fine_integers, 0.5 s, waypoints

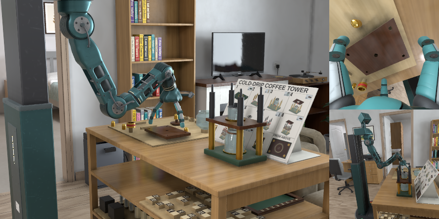R 510 15 899, 0 0 -100, -89 -46 0, 148, tips 0 -92 149, 78 45 149, -78 45 149. Base. Camera -503 -1444 1273, 55 82 -18, 83 -56 -1
50979,1543,89885,26870,-16252,38,14780,0,-9150,14908,7789,4497,14913,-7825,4518,14917,0,0,0

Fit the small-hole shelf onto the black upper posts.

50900,2057,86409,26906,-16155,-15,14780,0,-9050,14923,7769,4477,14926,-7781,4484,14913,0,0,0
